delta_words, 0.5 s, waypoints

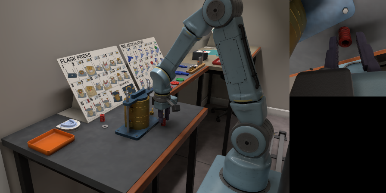R 72 453 931, 0 100 0, 72 0 70, 29. Camera 483, 0 35 94, 100 0 0

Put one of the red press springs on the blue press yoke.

R right 1 down 5 away 1 tipaway 0 close 29
